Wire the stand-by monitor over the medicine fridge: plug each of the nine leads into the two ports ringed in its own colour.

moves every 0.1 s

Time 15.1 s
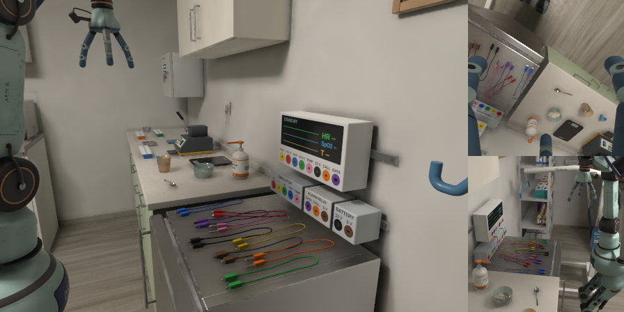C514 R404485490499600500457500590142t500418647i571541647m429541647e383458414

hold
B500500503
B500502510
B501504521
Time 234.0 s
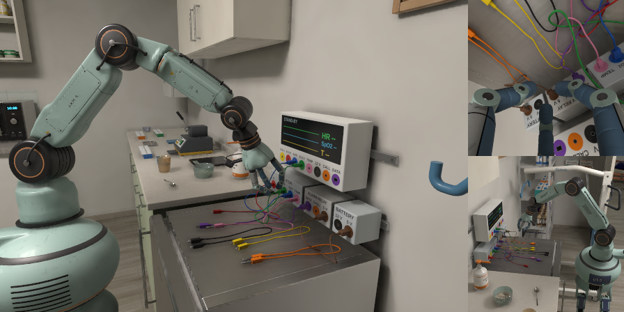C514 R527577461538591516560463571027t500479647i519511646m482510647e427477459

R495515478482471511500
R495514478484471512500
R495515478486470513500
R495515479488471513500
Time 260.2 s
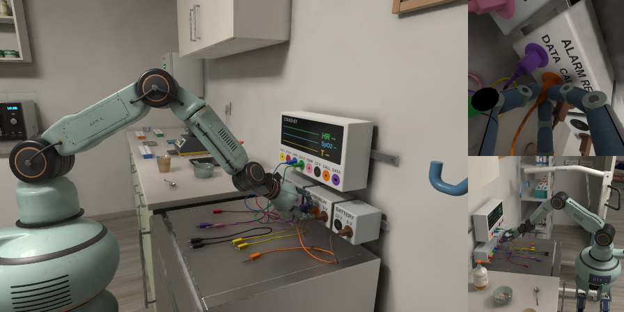C514 R560600474578556529556459429015t500482646i511506644m485507646e450504460

Rt500497500i507504502m496504500
R499499499
R497492499i502502501
R492485497499499500500
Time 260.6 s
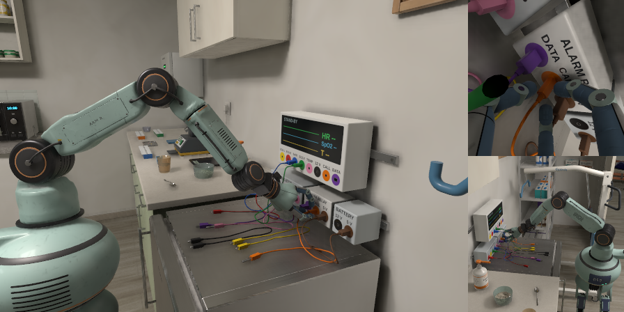C514 R559599474578555529556459429026t500479646i517510646m481511646e449503460

R482481493496498502500
R474481490492496505500i501500500
R474485491485491506500i501500500
R478491493480487506500
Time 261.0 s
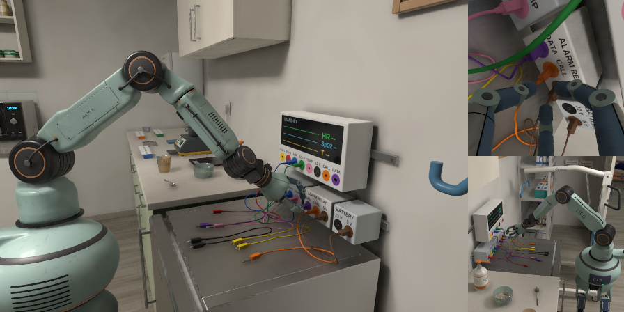C514 R549591470573563527564453439026t500479646i518510646m481511646e442492459

R483496494480486506500
R487498495482486506500
R490499495483487505500
R491499496484486505500
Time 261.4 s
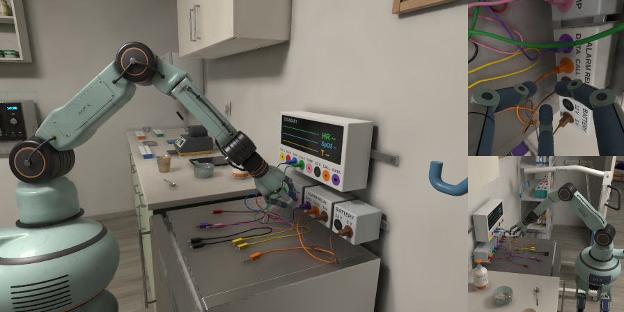C514 R543590468562575522577445468027t500479646i518510646m481511646e438487460

R490500498484485505500
R489501497483484506500
R490500497484483506500
R491500496484481507500
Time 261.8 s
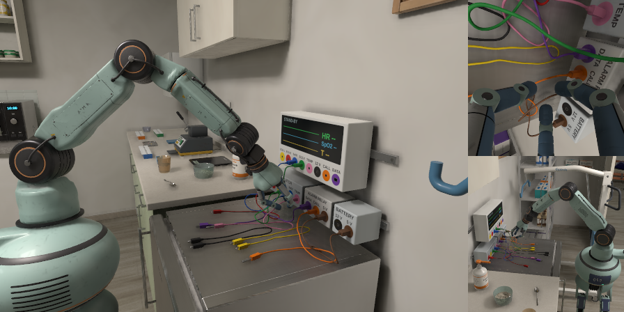C514 R539590467553583518585447496027t500479646i518510646m481511646e437486460

R490501496485481507500
R490501496485481507500
R489500497484477509500
R488501497483473511500
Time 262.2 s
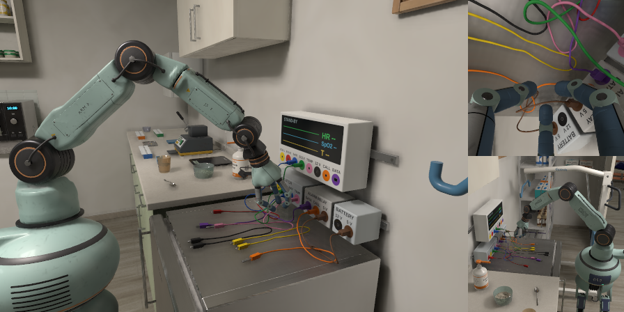C514 R533590465536593511584462539027t500479646i518510646m481511646e437487461

R488501496484471512500
R487502495485471513500
R487502495487470514500
R487502496489470515500
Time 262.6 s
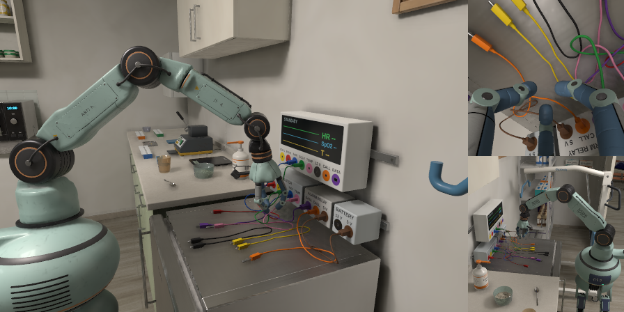C514 R527591463516599501562490578027t500479646i518510646m481511646e440490462

R487503497491470516500
R487504497492470516500
R487504496494470517500
R487504496495470517500
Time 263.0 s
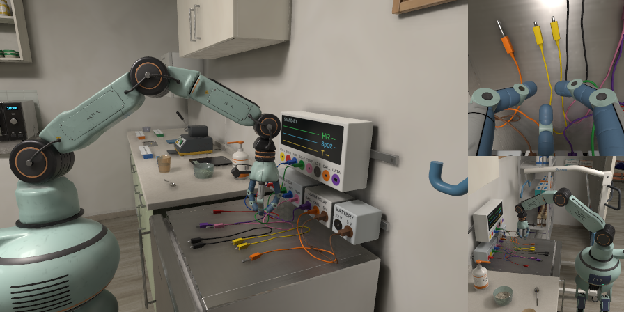C514 R521592461493599491519510598027t500479646i518510646m481511646e445497464

R489504496497474515500
R490503497499478514500
R490503498500480515500
R490505497500479516500
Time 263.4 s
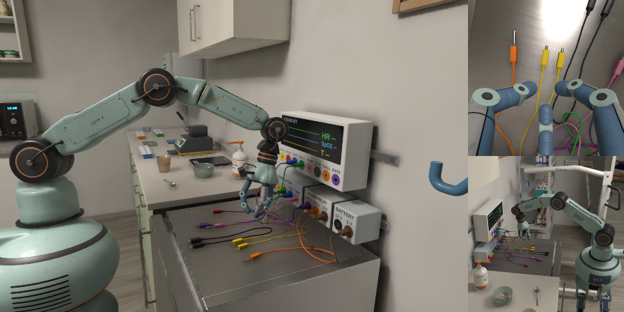C514 R515594459475595483480512597027t500479646i518510646m481511646e450505465

R489506497502477517500
R488507496504474520500
R487510496505473522500
R488513497506474523500
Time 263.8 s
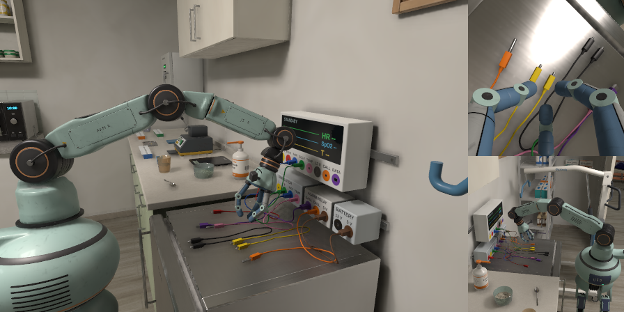C514 R510597457457587475444496583027t500479646i518510646m481511646e455515466

R490517498507477522500
R493522498507481519500
R496525499506487514500
R498524500504491510500
